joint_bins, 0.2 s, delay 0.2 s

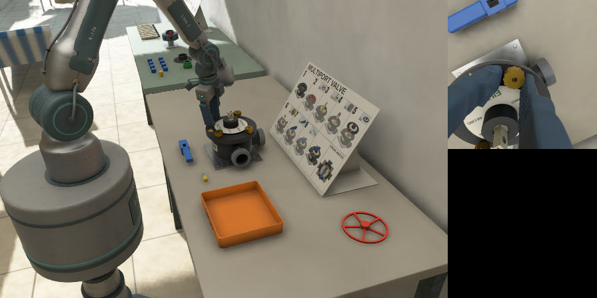R joints -31 29 120 9 23 58, 455 269 128, 10 13 -99, 57 80 16, 29. Torso joints 259. Base. Camera 310 -936 749, 12 84 -53, 98 -17 -5

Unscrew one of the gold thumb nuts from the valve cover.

134 134 117 129 134 121 83 128 128 128 128
